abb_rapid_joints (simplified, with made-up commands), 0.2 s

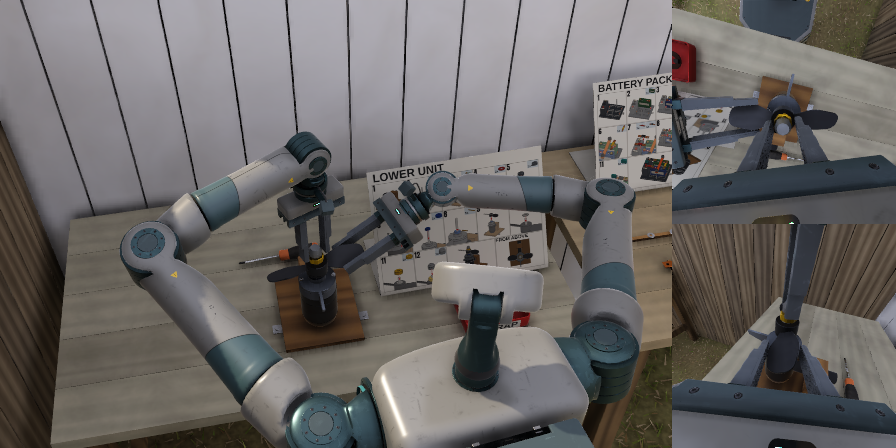R joints 84 36 -89 102 -46 39 -58, 574 61 1034, -12 90 -42, 99 13 0, 54. L joints 104 32 -86 105 -76 98 -89, 567 127 1086, 0 0 -100, -29 96 0, 39. Torso joints 684. Camera -557 356 2287, 69 -17 -70, -27 -96 -3
T_ROB_R: MoveAbsJ [83.7,35.9,-88.9,101.7,-45.6,38.7,-57.6], v10, fine, tool0;
T_ROB_R: g_MoveTo 53.6;
T_ROB_L: MoveAbsJ [103.9,31.9,-85.9,104.6,-75.8,97.9,-89.2], v10, fine, tool0;
T_ROB_L: g_MoveTo 39.0;
Set_torso [683.5];

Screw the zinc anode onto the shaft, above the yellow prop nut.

T_ROB_L: MoveAbsJ [105.9,32.0,-88.6,104.6,-74.6,95.9,-53.8], v60, fine, tool0;
